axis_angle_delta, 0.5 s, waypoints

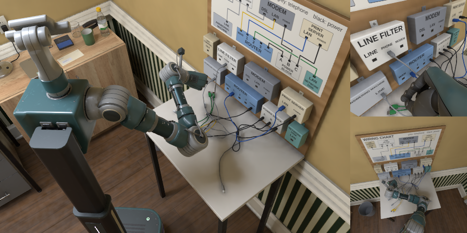R 483 -441 206, 66 -14 -74, -27 -96 -6, 0, tips 9 44 122, 21 46 124, 6 44 68, -10 42 60, -21 40 54. Base. Camera -626 -485 1248, 64 11 -76, 8 -99 -8

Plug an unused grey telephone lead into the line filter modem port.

position: 1.1 -3.0 -11.8; rotation: -0.46 0.41 0.79 6.2; thumb: 0.2 -0.1 0.1; index: 0.1 0.4 0.1; middle: 0.0 0.0 -0.1; ring: 0.0 0.0 0.0; little: 0.0 0.0 -0.1
base: 0.0 0.0 0.0
